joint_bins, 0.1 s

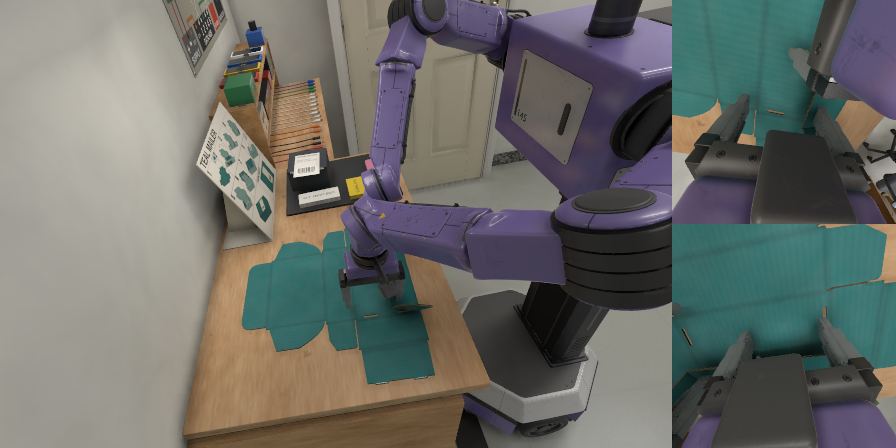R joints 120 -13 36 89 -47 -43 90, 495 28 17, 22 -1 -98, -5 -100 0, 94. L joints 103 36 59 98 -63 -75 -13, 509 150 36, 4 0 -100, -100 5 -4, 94. Torso joints 772. Base. Camera 552 578 642, 0 -74 -67, -98 13 -15

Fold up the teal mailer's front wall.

128 128 128 128 128 128 128 255 134 134 129 139 130 124 132 255 128 128 128 128
